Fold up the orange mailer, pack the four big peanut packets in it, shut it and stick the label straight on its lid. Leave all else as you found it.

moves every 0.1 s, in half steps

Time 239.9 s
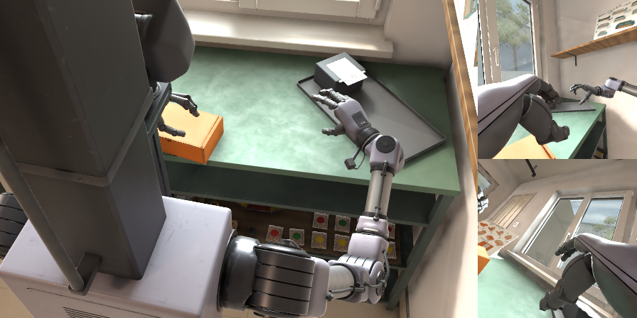C550 R551732484447552566476415547090t515495624i525600626m505598626r489549600l470554603e559739367 L463718463578562489446556437044t515483624i523424625m505424625r487423622l466422609e397753392

Ri501505499r500490469l503482459
Rr500498487
Rt500499500r500499494l500501491
Rr500501496
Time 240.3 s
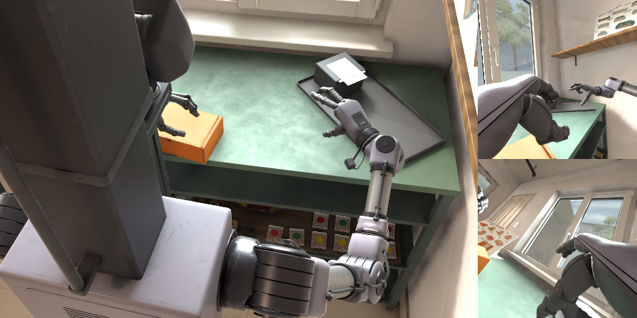C550 R551732484447552566476415547096t515488623i526605625m505606625r489539569l473536562e559739367 L463718463578562489446556437044t515483624i523424625m505424625r487423622l466422609e397753392

Rl500501497
hold
B505496501
B515488502
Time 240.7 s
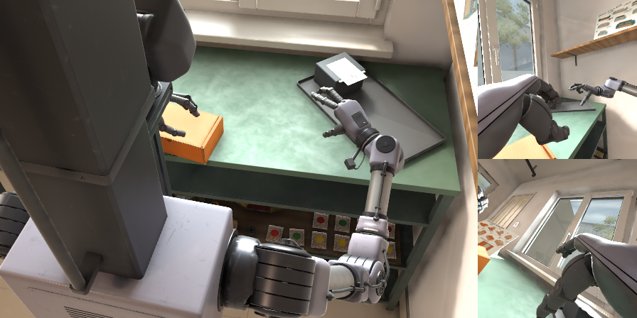C550 R551732485446552566476415547096t515488623i526605625m505606625r489540566l473537559e560739367 L463718464577562489446556436044t515483624i523424625m505424625r487423622l466422609e398753393

B525480503
B534473504
B541468505
B546463506
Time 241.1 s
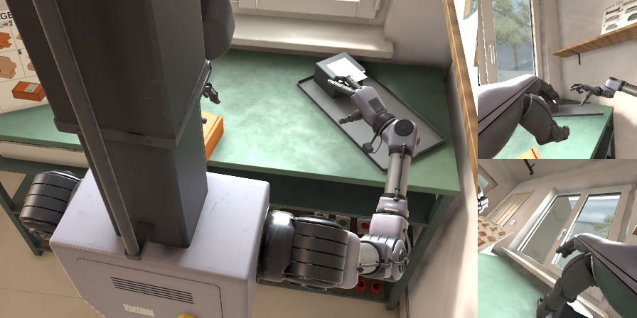C550 R565732499446552566475415547096t515488623i526605625m505606625r489540566l473537559e573739380 L478718477578562490447556436044t515483624i523424625m505424625r487423622l466422609e411753403

B548462506
B548462506
B547463506
B542467506
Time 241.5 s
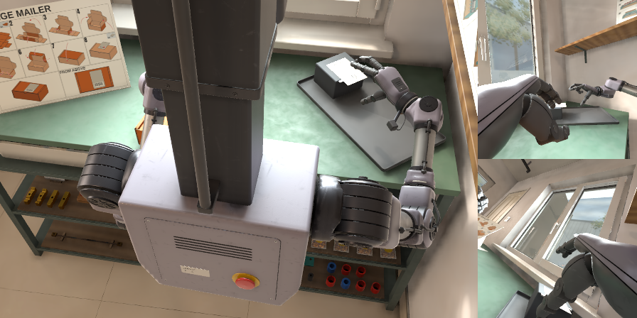C550 R584731519444552565474415546096t515488623i526605625m505606625r489540566l473537559e593739399 L496718495578562492449556435044t515483624i523424625m505424625r487423622l466422609e431753419

B535472505
B527478503
B518486502
B507494501
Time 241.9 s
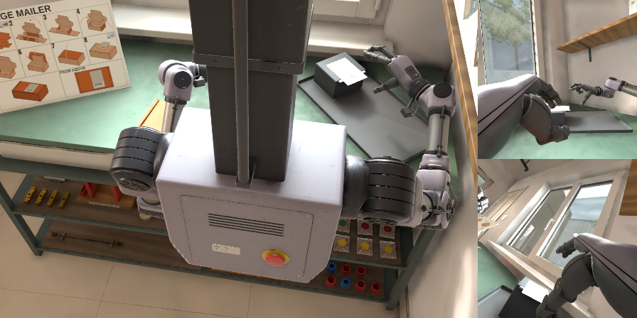C550 R593731529444552564473415546096t515488623i526605625m505606625r489540566l473537559e605739411 L506718504578562492449556435044t515483624i523424625m505424625r487423622l466422609e442753429

hold
hold
hold
hold
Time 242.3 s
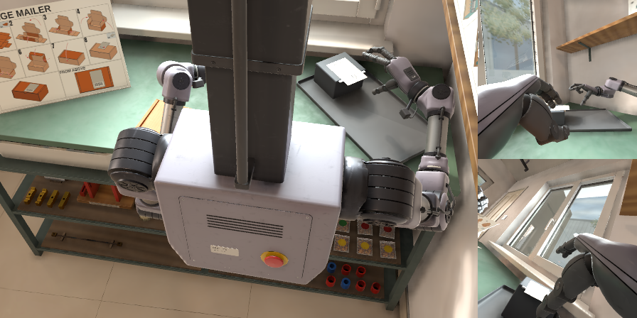C550 R592732528444552564474415546096t515488623i526605625m505606625r489540566l473537559e605739411 L505718503578562492449556434044t515483624i523424625m505424625r487423622l466422609e442753429

hold
hold
hold
hold
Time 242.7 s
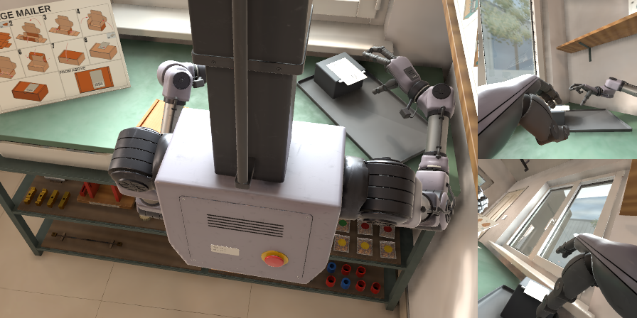C550 R592732528444552564474415546096t515488623i526605625m505606625r489540566l473537559e605739411 L505718503578562492449556434044t515483624i523424625m505424625r487423622l466422609e442753429

R500514500t500501501i500498501m500499500
R501528499t500504501i499495501m500495500
R500534497t500508502i499492501m500492500
R499530499t500510501i499490500m500490500
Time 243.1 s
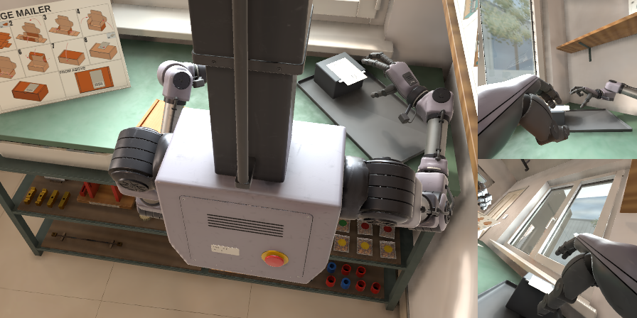C550 R592737528444552564474415546091t515493624i525597626m505600625r489540566l473537559e605739410 L505718503578562492449556434044t515483624i523424625m505424625r487423622l466422609e443753429

R500532500t500511500i499490499m500489500
R500530503t500511500i499490500m500489500
R498528504t499510500i499491500m500489500
R495526507t499510500i499490500m500489500
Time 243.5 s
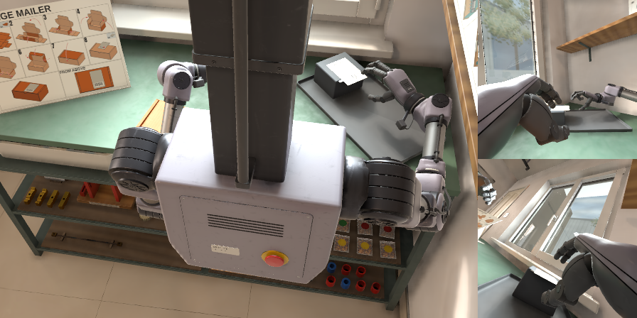C550 R592744528444552564474415546064t515506625i524585626m505586625r489540566l473537559e603740411 L505718503578562492449556434044t515483624i523424625m505424625r487423622l466422609e443753429

R492522510t500511500i499489500m500489500
R492518512t500510500i499489500m500489500
R492512515t500510500i499490500m500489500
R491510517t500510500i500495500m500495500
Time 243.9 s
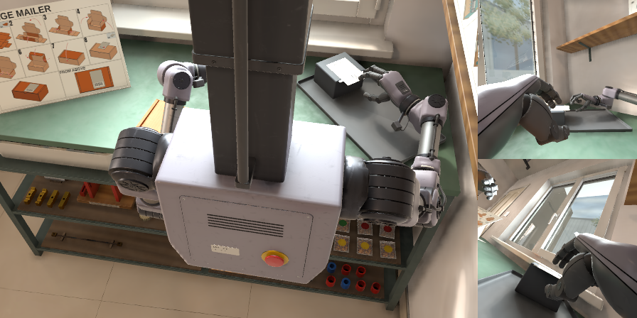C550 R590747531444552564474415546039t515519625i523572626m505573625r489540566l473537559e601740414 L505718503578562492449556434044t515483624i523424625m505424625r487423622l466422609e443753429

R491508517t500503500i500496500m500495500
R491506517t500503500
R491504517t500503499i500497499m500497499
R492504515t501511498i500494499m500495499r500500497l500500498
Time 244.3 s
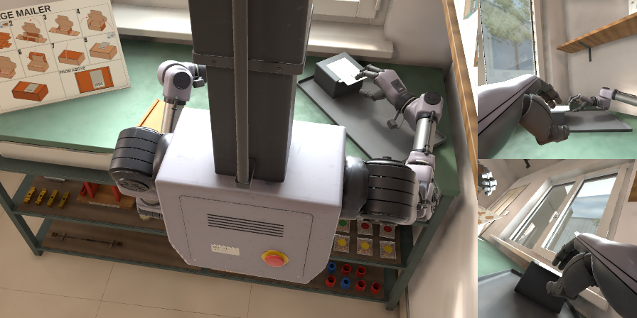C550 R588749535444552564474415546030t515524624i522568625m505569625r489540566l473537559e598739418 L505718503578562492449556434044t515483624i523424625m505424625r487423622l466422609e443753429

R492502512t500501500i500499500m500499500r500499500l500500501
R494500511t500499500i500502500m500501500l500500501
R494500511r500500501
R494500511i500502500
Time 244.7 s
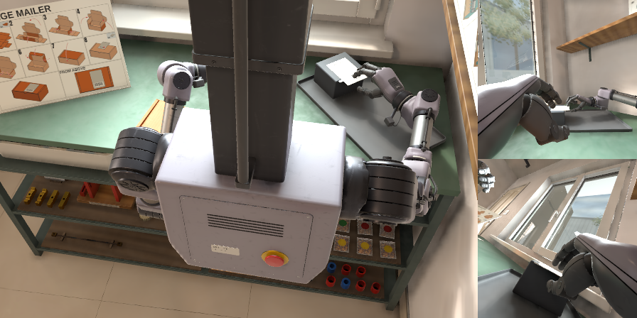C550 R586749537444552564474415546029t515525624i522569625m505569625r489540566l473537560e597738421 L505718503578562492449556434044t515483624i523424625m505424625r487423622l466422609e443753429

R494500511
R494500511
R494500511
R494500511
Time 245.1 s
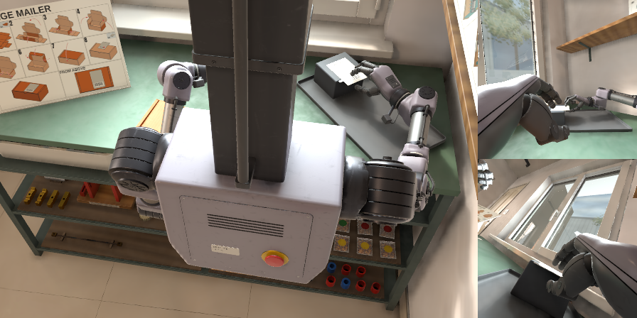C550 R585749540444552564474415546030t515524624i522569625m505569625r489540566l473537560e596737423 L505718503578562492449556434044t515483624i523424625m505424625r487423622l466422609e443753429

hold
hold
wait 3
Rt500503500i500497500m500498500
Rt500504500i500496500m500496500
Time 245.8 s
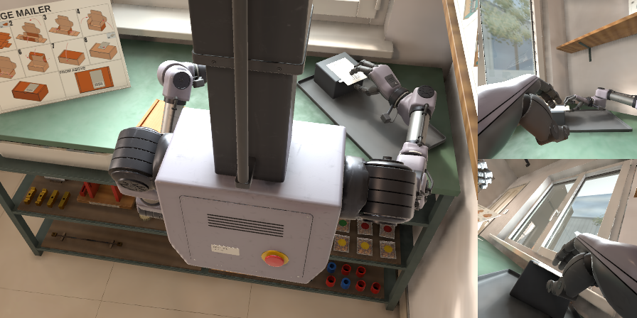C550 R585749540444552564474415546029t515525624i522569625m505569625r489540566l473537560e595736424 L505718503578562492449556434044t515483624i523424625m505424625r487423622l466422609e443753429

Ri500496500
Rt500503500i500496500m500496500
Rt500503500i500496500m500496500
Ri500496500m500496500
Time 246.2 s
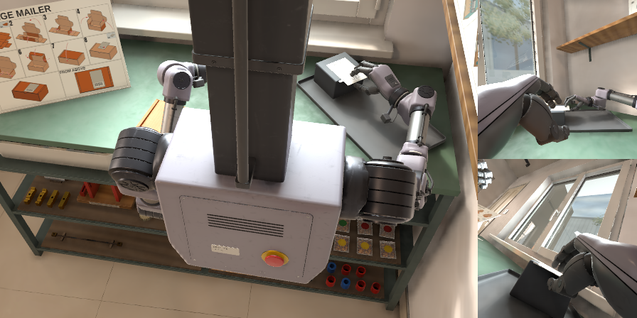C550 R585749540444552564474415546020t515529624i522564625m505564625r489540566l473537560e595736424 L505718503578562492449556434044t515483624i523424625m505424625r487423622l466422609e443753429

Rt500503500i500496500m500496500
Rt500503500i500496500m500496500
Rt500503500i500495500m500496500
Rt500503500i500495500m500496500
